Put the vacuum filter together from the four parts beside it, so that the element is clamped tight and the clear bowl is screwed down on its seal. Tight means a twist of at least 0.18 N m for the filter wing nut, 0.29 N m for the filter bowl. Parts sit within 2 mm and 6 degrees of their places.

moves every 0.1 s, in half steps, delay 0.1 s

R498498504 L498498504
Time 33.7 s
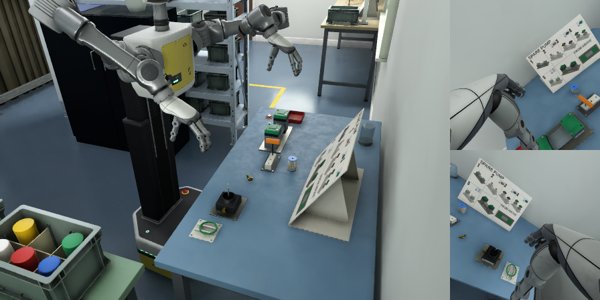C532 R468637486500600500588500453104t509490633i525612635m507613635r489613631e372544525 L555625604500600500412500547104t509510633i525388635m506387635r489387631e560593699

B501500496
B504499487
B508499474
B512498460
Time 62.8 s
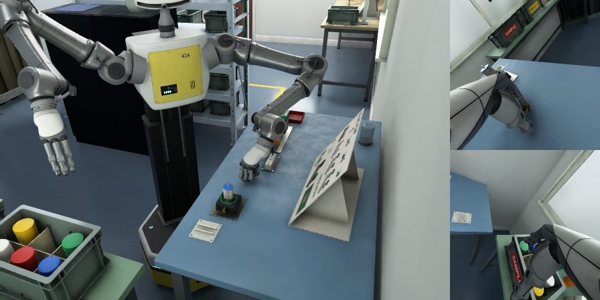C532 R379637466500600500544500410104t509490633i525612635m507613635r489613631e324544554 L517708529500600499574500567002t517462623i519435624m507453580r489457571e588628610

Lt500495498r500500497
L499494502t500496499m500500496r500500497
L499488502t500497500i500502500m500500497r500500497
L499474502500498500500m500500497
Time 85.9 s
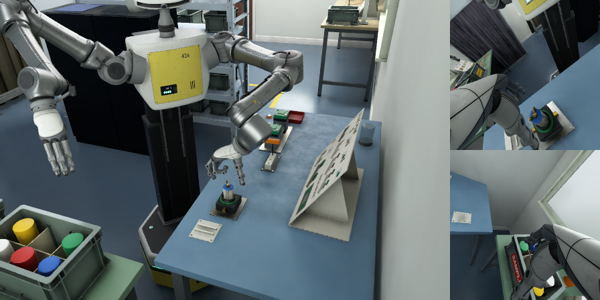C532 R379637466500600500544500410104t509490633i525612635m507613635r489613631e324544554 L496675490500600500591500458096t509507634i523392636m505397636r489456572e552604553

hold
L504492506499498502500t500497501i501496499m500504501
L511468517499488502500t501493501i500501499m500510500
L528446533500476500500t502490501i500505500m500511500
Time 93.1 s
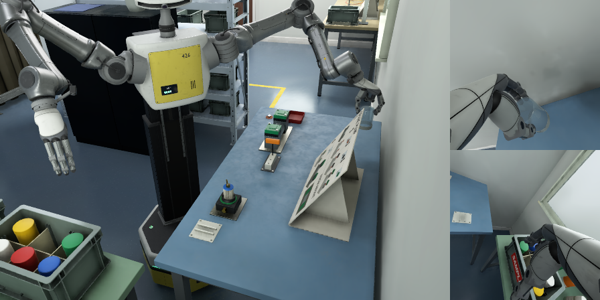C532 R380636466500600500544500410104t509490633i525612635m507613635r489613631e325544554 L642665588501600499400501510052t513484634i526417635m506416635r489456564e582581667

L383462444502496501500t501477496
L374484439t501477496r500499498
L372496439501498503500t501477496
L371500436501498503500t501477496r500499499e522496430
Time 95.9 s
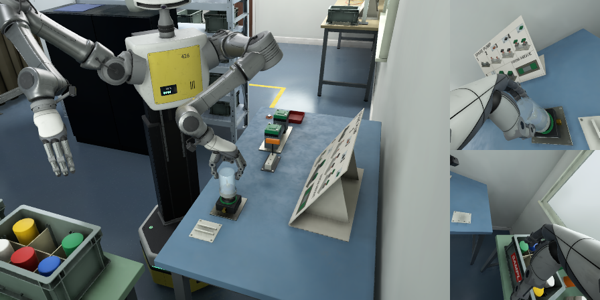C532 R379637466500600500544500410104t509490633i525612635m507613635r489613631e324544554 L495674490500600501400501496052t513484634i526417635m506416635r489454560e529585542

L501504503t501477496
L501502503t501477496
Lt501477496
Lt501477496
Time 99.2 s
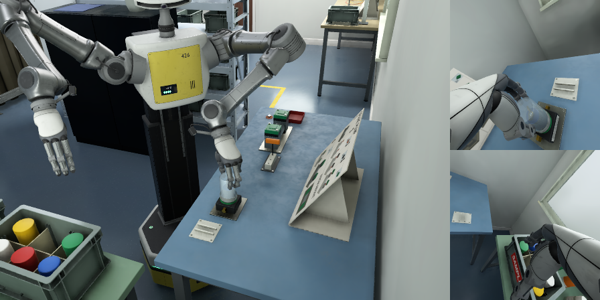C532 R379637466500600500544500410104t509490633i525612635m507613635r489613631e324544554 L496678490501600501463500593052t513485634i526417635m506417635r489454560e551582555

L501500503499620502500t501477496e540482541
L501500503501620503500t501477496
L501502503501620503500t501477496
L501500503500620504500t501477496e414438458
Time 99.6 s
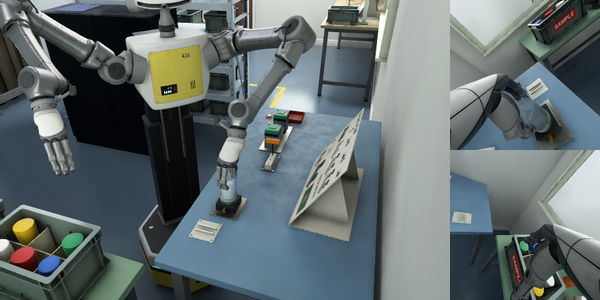C532 R379636466500600500544500410104t509490633i525612635m507613635r489613631e324544554 L495678491502600500547499588052t513485634i526417635m507417636r489454560e558577563

L500498500501620503500t501477496e409474444
L500498500502620501500t501476496i499509499e438528446
L501498503502620501500t502475496m500509498e469576450
L501498503503620499500t502475496e480610451
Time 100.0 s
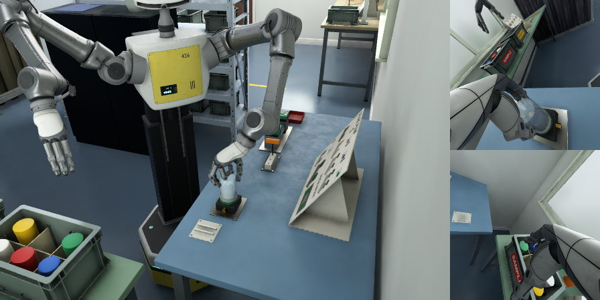C532 R379637466500600500544500410104t509490633i525612635m507613635r489613631e324544554 L495678491500600499598500522052t513486634i526419635m507418636r489454560e544571555

L504500502504618497500t502475496e461612449
L504500502502618496500t502475496m499509497e436600445
L502500501501618498500t502476496m499511497
L502500501501618498500t502477496i498511498
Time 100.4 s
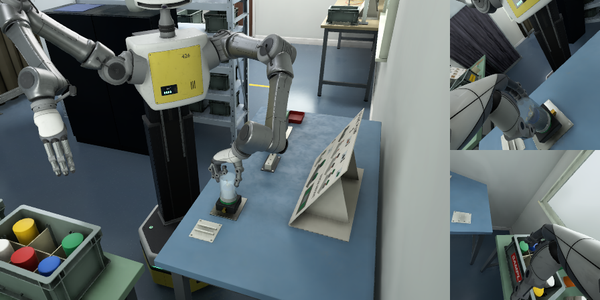C532 R379637466500600500544500410104t509490633i525612635m507613635r489613631e325544554 L495678491500600499580499440052t513485634i526417635m507417636r489454560e538591545

L499500502502620496500t502477496e402536463
L499500502502620496500t502477496
L499500502501616498500t502477496
L499498502499600497500t502477496
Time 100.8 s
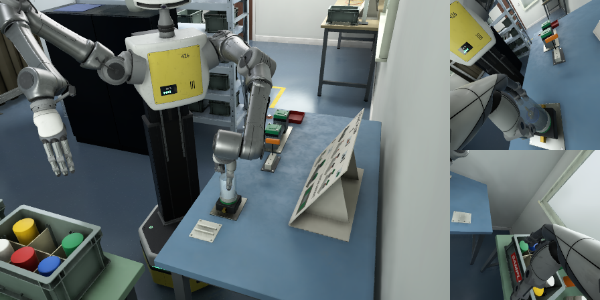C532 R379637466500600500544500410104t509490633i525612635m507613635r489613631e325544554 L496679491499600500506500400052t513484634i526417635m506416636r489454560e521597538

L499498502499578497500t502477496
L499498502501546498500t502477496
Lt502477496
Lt502477496
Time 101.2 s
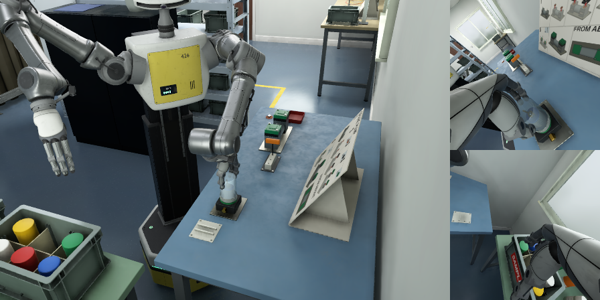C532 R379637466500600500544500410104t509490633i525612635m507613635r489613631e325544554 L496679491500600500452500412052t513484634i526417635m506416636r489454560e514591537

Lt502477496
Lt501483498i499509499m500509498
L501500503498496499500t500494500i500503500m500503500
L501500503498490499500t500501500i500499500m500499500
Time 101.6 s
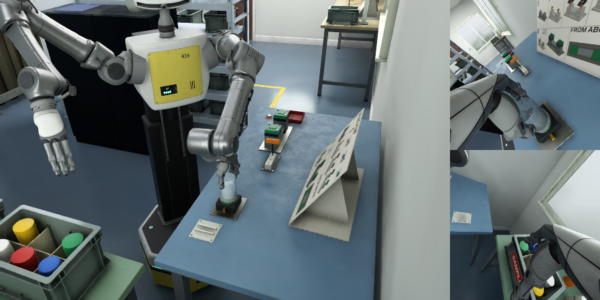C532 R379637466500600500544500410104t509490633i525612635m507613635r489613631e325544554 L496679491500600500451500413052t513484634i526416635m506416636r489454560e513591537

L501500503500480500500
L501500503500466500500t500501500
L501500503500444500500i500499500m500499500
L500498504499424502500t500503500i499497500m500498500e528530503
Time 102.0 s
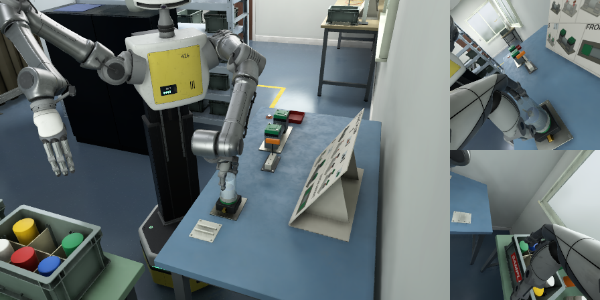C532 R379637466500600500544500410104t509490633i525612635m507613635r489613631e325544554 L496679491501600500469500405056t513486634i526415635m506414636r489454560e514593537

L500498504499402502500i499496500m500496500
L501498503497386501500i500497500r500501501
L503500504499378502500i500499500r500502505
L504498505499376502500t500499500r500503507
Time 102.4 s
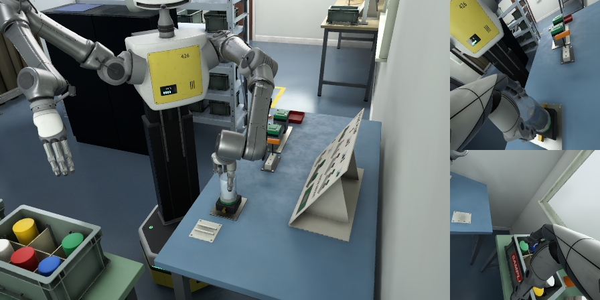C532 R379637466500600500544500410104t509490633i525612635m507613635r489613631e325544554 L495679490501600500540499408062t512489634i526411635m506410636r489454561e524598539

L503496504499376502500m500500499r500502507e608478553
L501496503496376503500r500500506
L501496503496376503500r500500504
L503496504496376503500e582454567
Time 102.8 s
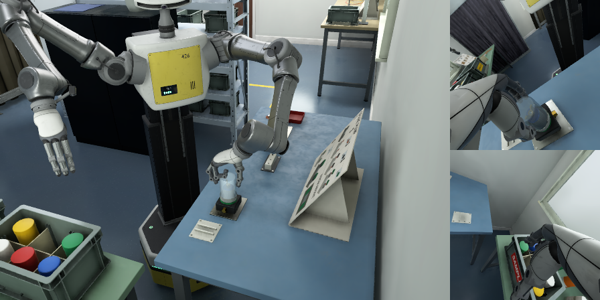C532 R379637466500600500544500410104t509490633i525612635m507613635r489613631e325544554 L495679490502600501597498474061t512488634i525411635m506410635r489457570e546593549

L503496504496376503500
L500496504496376503500
L498496504496376503500
L498496504495376502500
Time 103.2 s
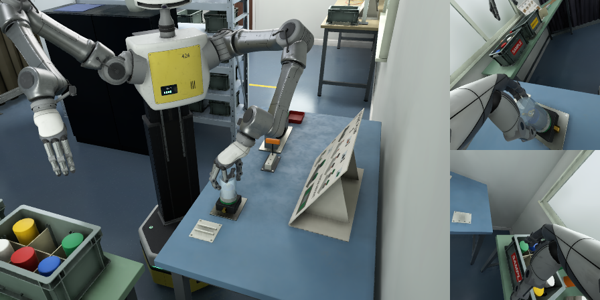C532 R379637466500600500544500410104t509490633i525612635m507613635r489613631e325544554 L495679490501600502580498560061t512488634i525411635m506410635r489457571e557581560

L498496504496378500500
L501496503496376498500e394428466
L504496500497376496500t500498500e421474466
L508500506498376495500e457522465
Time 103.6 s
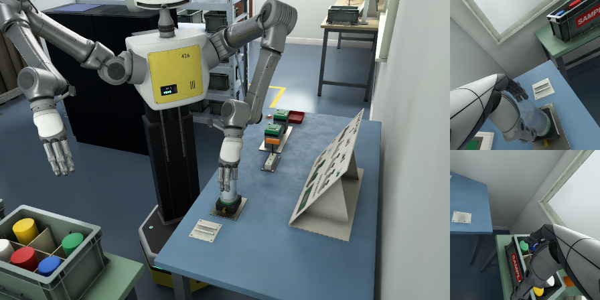C532 R379637466500600500544500410104t509490633i525612635m507613635r489613631e325544554 L495678490498600500503500600064t512490634i525411635m506410635r489457571e541562557

L509500509501376494500t501496500e460542459
L504502509503376495500t501495500e430532453
L499500506502378496500e406522451
L495498504500380496500
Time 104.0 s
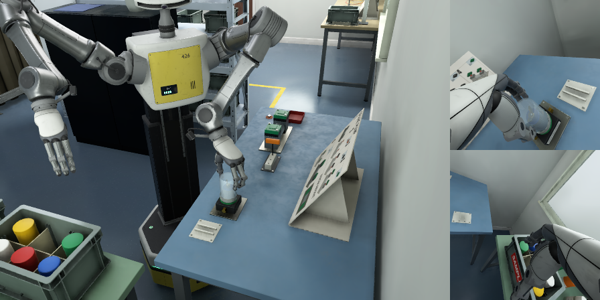C532 R380636466500600500544500410104t509490633i525612635m507613635r489613631e325544554 L496679490498600500424498565062t512489634i525411635m506410635r489457571e532567549

L497496505501392494500
L499498506502412496500t501497500e442530472
L502498505502450496500t500499500
L500498504501482498500
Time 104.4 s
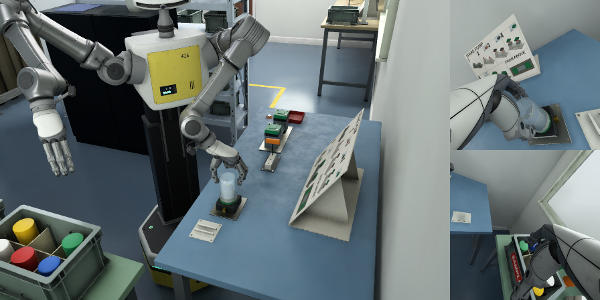C532 R379637465500600500544500410104t509490633i525612635m507613635r489613631e325544554 L496679490499600499400499499060t513486634i525411635m506410635r489457571e518572543

hold
hold
Lt500498500i500502500m500501500
L502498501501506498500t501495500i500505500m500505500
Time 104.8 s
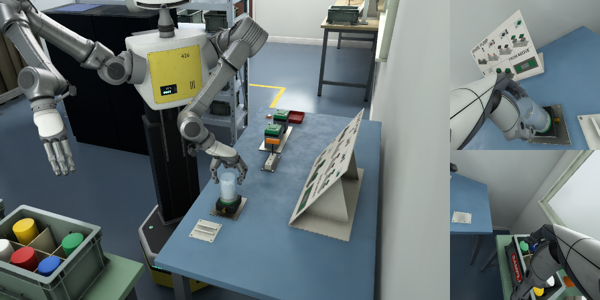C532 R379637466500600500544500410104t509490633i525612635m507613635r489613631e325544554 L496679491500600500400500496059t513486634i525411635m506410635r489457571e516573542

L504498502500530500500i500508500m500508500
L504498502500560500500t500501500i500505500
L503498504500588500500t500496500i500501500m501500500
L501498503500608500500t501485498i500503499m501503499r500499498e561476529
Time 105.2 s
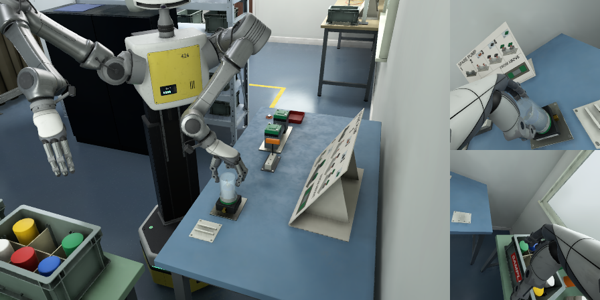C532 R379637466500600500544500410104t509490633i525612635m507613635r489613631e325544554 L496679490501600500403501525055t512487634i525416636m506415635r489457571e519571543

L500498504499618502500t502477497i499508499m500506499r500500497
L503498504499620502500t502476496i499509499m500508498r500500497e597494543
L503498504501620503500t502476496i499511499m500510498r500500497
L504498502501620503500t502476496r500500497e601514552
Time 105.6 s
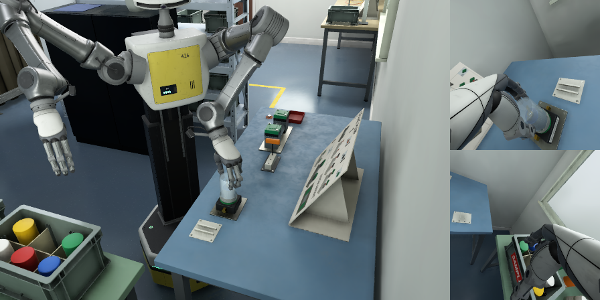C532 R379636466500600500544500410104t509490633i525612635m507613635r489613631e325544554 L495679490501600500454500589052t513484634i525417635m507415635r489457568e534567550

L504498502499620502500t502476496r500500497
L504498502499620502500t502476496r500499497
L504498502501620503500t502476496r500499497
L504498502501620503500t502476495r500499497
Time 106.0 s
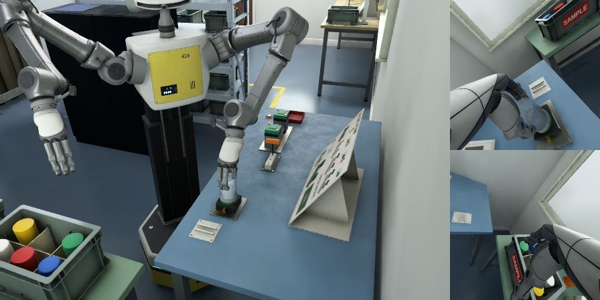C532 R379636466500600500544500410104t509490633i525612635m507613635r489613631e325544554 L495679491502600500537499593052t513485634i526417635m507416635r489456564e551571560

L503498499501620503500t502476495e498528486
L503498499501620503500t502476496r500499498
L503498499502620501500t503475496i499508498m499508498
L503498499502620501500t502475496i499509498r500498499e451562446
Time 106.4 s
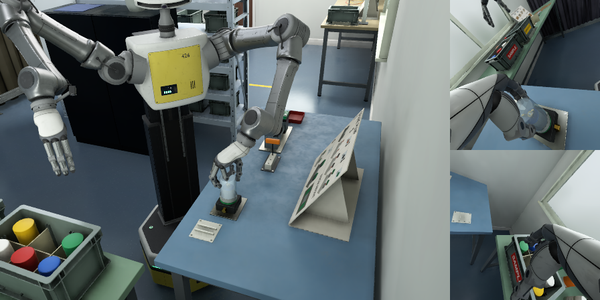C532 R379637466500600500544500410104t509490633i525612635m507613635r489613631e325544554 L495679491501600499595500532052t513485634i526418636m507416635r489455561e552575559

L501498498503618499500t503476496e444578442
L501498498503618499500t503476496
L500498500501620498500t502476496e414572440
L497498501501620498500t502477496i499511499m500510498
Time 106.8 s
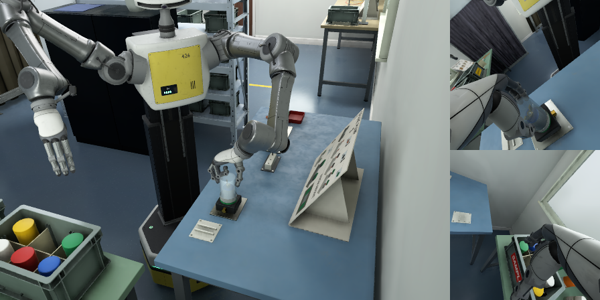C532 R379637466500600500544500410104t509490633i525612635m507613635r489613631e325544554 L496679491500600499586500449052t513483634i526416635m507415635r489453560e542588548

L497498501501618498500t502477496
L496498503502620496500t502477496e402536463
L496498503502620496500t502477496
L498498504501616498500t502477496
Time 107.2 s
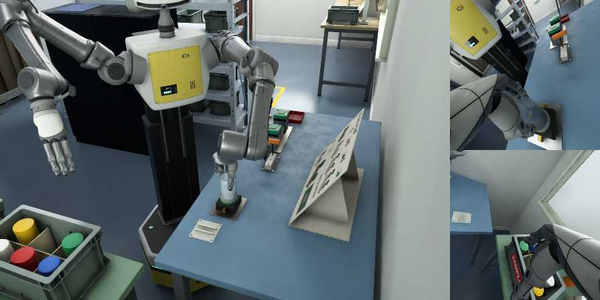C532 R379637466500600500544500410104t509490633i525612635m507613635r489613631e325544554 L496679491499600500517500401052t513483634i526416635m507415635r489453560e525597539

L498498504499600497500t503477496
L498498504499580497500t503477496
L498498504501546498500t503477496
Lt503477496
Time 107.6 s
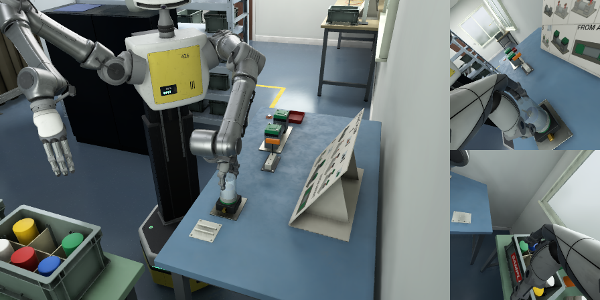C532 R379637466500600500544500410104t509490633i525612635m507613635r489613631e325544554 L496679490500600500453500412052t513483634i526416636m507415635r489453560e514592537

Lt503477496
hold
Lt502483498i499509499m499508499
L500498504500496500500t501494500i500503500m500503500
L500498504500492500500t500501500i500499500m500499500
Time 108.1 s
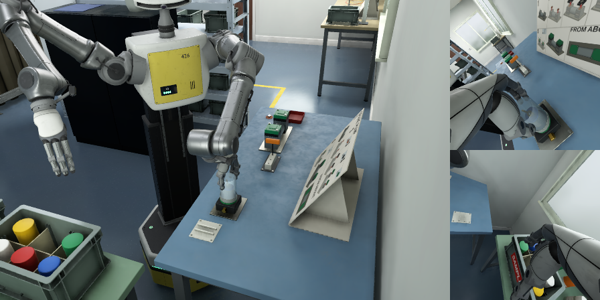C532 R379637466500600500544500410104t509490633i525612635m507613635r489613631e325544554 L496679490500600500451501413052t513483634i526416636m507415635r489453560e513591537

L500498504498480499500
L500498504497464501500i500499500m500499500
L500498504499444502500t500501500i500499500m500499500
L501498503499424502500t500503500i500497500m500497500
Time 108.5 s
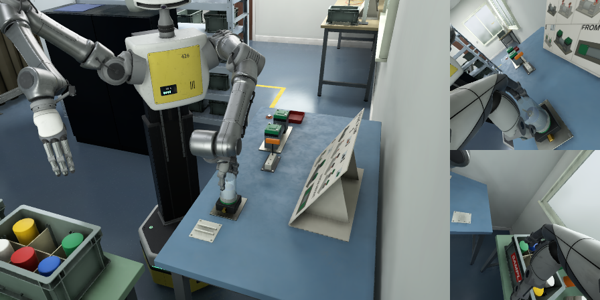C532 R379637466500600500544500410104t509490633i525612635m507613635r489613631e325544554 L496679491501600500464500407056t513485634i527414636m507413635r489453560e514593537

L503500504500402500500t499504500i499496500e544534507
L503500504500386500500t500502500i500497500m500499500
L503498504499378502500i499499500r500502505
L503498504496376503500t500499500r500503507
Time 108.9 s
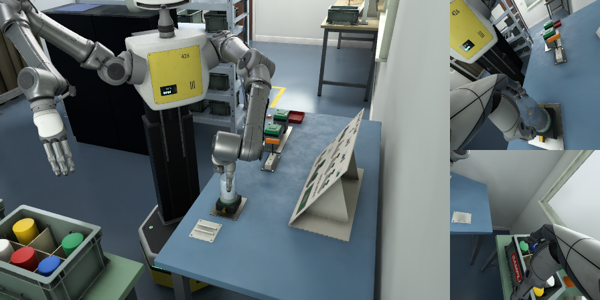C532 R379637466500600500544500410104t509490633i525612635m507613635r489613631e325544554 L495679491501600500530500405062t512489634i526411636m507411635r489453560e524598539

L503498504496376503500r500503507e609478551
L503496504498376504500r500501506
L501496503498374504500
L501496503498374504500
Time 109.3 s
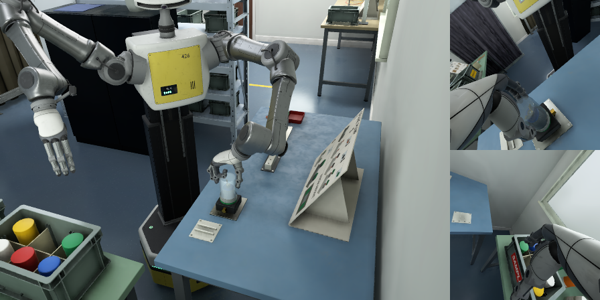C532 R379637466500600500544500410104t509490633i525612635m507613635r489613631e325544554 L496679490502600500593498463061t512488634i526410636m507411635r489456569e546593549

L501496503496376503500r500500501
L501496503496376503500
L498496504496376503500
L498496504497376501500
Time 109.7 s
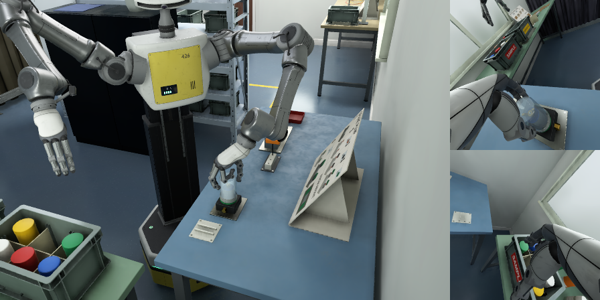C532 R379637466500600500544500410104t509490633i525612635m507613635r489613631e325544554 L495679490501600502586498551061t512488634i526410636m507411635r489456571e557581561

L498496504496378500500e398400470
L502494501496376498500t500499500e396428467
L505496503497376496500t500498500e421474466
L509500505498376495500t501496500e456522464
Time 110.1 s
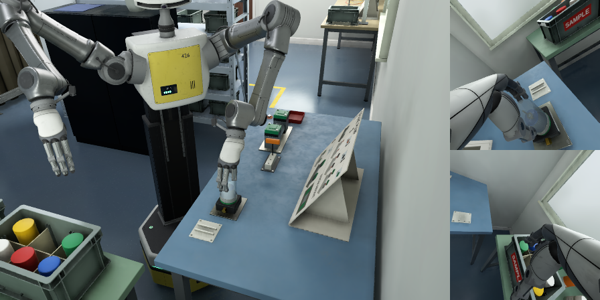C532 R379637466500600500544500410104t509490633i525612635m507613635r489613631e325544554 L494679490497600500514500599063t512490634i526411636m507411635r489456571e541563557

L507502508501376494500e459544457
L504502509503376495500t501496500e430534453
L499500506503376495500e406522451
L497498505500380496500
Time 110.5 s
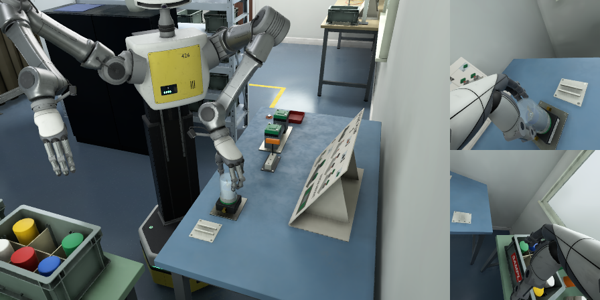C532 R380637466500600500544500410104t509490633i525612635m507613635r489613631e325544554 L496679490498600500431499573062t512488634i526411636m507411635r489456571e532568549

L497496505500392496500t501496500
L499498506502412496500e444532473
L502498505502448496500t500500499
Lt500501500
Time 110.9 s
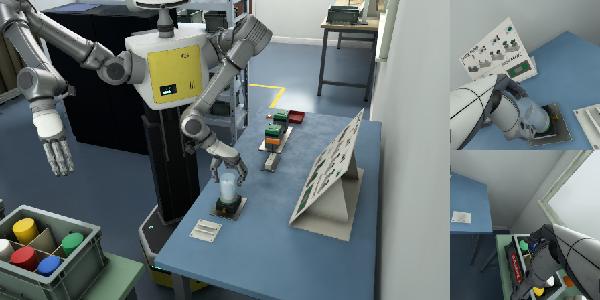C532 R379637466500600500544500410104t509490633i525612635m507613635r489613631e325544554 L496679491499600499400499504059t513486634i526411636m507411635r489456571e519573542

Lt500501500
hold
Lt500498500i500501500m500502500
Lt501495500i500505500m500505500
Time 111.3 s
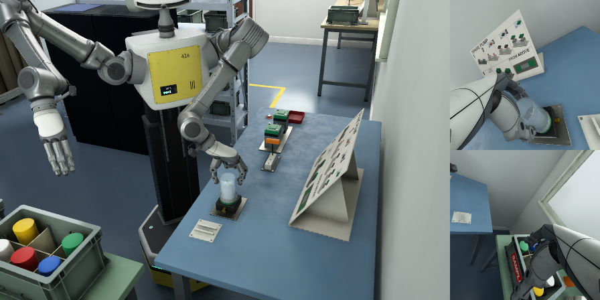C532 R379637466500600500544500410104t509490633i525612635m507613635r489613631e325544554 L496679491500600500400500496060t512487634i526411636m507411635r489456571e517574542

L501498503500506500500t501491500i500508500m500505500
L501498503500530500500t500501500i500505500m500505500
L502498501500558500500t500499500i500501500m500501500
L502498501500588500500t501490499i500503499m500504499r500500499e541474521
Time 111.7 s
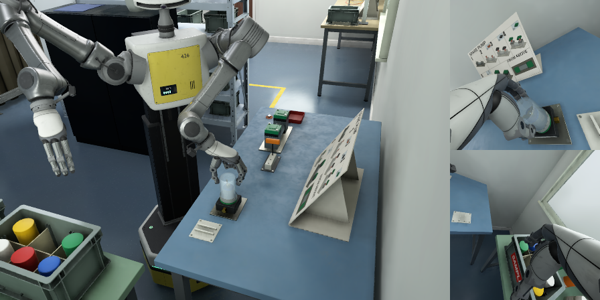C532 R379637466500600500544500410104t509490633i525612635m507613635r489613631e325544554 L496679491501600500400501505055t513486634i526415636m507415636r489456571e517573542

L501498503499608502500t502480498i499507499m500507498r500500497
L500500504499618502500t502475496i499510498m500509497e582482538
L503500504499620502500t502477496m500509498r500500497
L503498504501620503500t502476496i499511499m500511498r500500497e601506548
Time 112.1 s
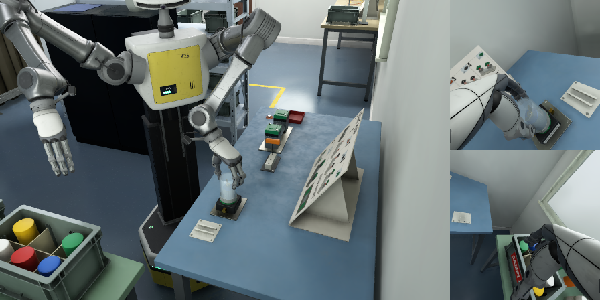C532 R379637466500600500544500410104t509490633i525612635m507613635r489613631e325544554 L495679490501600500428501569053t513485634i525417635m507416635r489456568e529568548

L504498502501618503500t502476496r500500497
L504498502499620502500t502476496r500500497e590520548
L504500502499620502500t502476496r500499497
L504500502501620503500t502476496m500509498r500499497
